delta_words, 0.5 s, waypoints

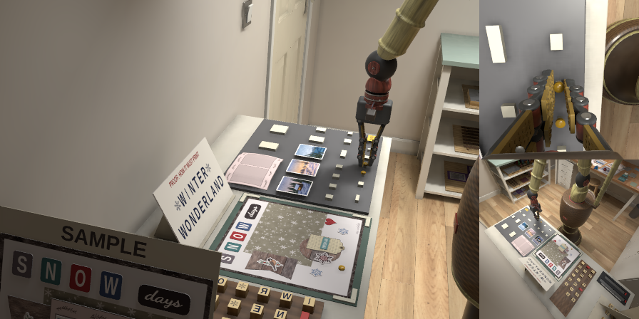R 391 691 1389, 0 100 0, 95 -1 -30, 12. Base. Camera 729, 2 45 89, 100 -4 0

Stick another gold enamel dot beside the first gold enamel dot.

R left 1 up 32 close 3 B500500500
